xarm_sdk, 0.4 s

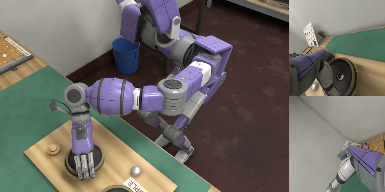R 468 -234 473, 89 45 -9, 45 -89 -4, 96, tips 15 -12 123, 21 106 124, 4 106 125, -13 107 122. L 695 149 81, 1 0 -100, -54 -84 -1, 96, tips 14 26 115, 21 -119 116, 4 -119 117, -13 -119 114. Base. Camera 874 630 863, -48 -50 -72, -72 69 0
right.set_servo_cartesian([467.6, -233.8, 473.0, -156.5, -84.7, 3.0])
right.set_gripper_position(850)
right.move_thumb(14.9, -12.0, 123.1)
right.move_index(21.1, 105.6, 124.2)
right.move_middle(3.9, 106.3, 125.3)
right.move_ring(-12.6, 106.7, 121.6)
left.set_servo_cartesian([694.9, 149.2, 81.5, -179.5, -0.7, -33.0])
left.set_gripper_position(850)
left.move_thumb(13.8, 25.9, 114.7)
left.move_index(21.3, -118.7, 116.4)
left.move_middle(4.0, -119.5, 117.0)
left.move_ring(-12.7, -119.0, 113.7)
base.move(0.0, 0.0, 0.0)

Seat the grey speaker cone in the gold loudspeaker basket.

right.set_servo_cartesian([467.6, -233.7, 473.0, -156.6, -84.7, 3.1])
left.set_servo_cartesian([691.3, 148.4, 81.4, -179.5, -0.7, -32.9])
left.move_thumb(14.8, 23.7, 117.0)
left.move_index(21.3, -116.3, 117.8)
left.move_middle(4.0, -117.3, 119.0)
left.move_ring(-12.7, -117.1, 115.6)
base.move(-0.1, 0.1, 0.0)
